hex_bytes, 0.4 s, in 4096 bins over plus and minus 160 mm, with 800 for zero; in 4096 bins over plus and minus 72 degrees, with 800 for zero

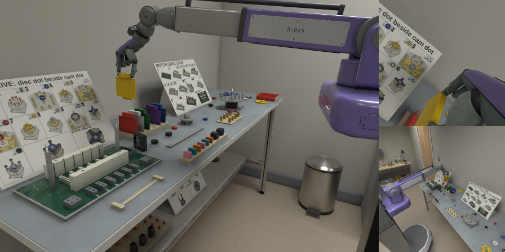R -237 133 1014, -2 100 -3, -86 0 51, 26, tips 15 18 122, 15 84 123, 7 33 70, -8 29 64, -17 31 56. Base. Camera 394, 1 32 95, 100 -2 0

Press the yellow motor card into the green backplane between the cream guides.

D467699368047F97F5E37800800800800800800800800800800800800800800800800800800
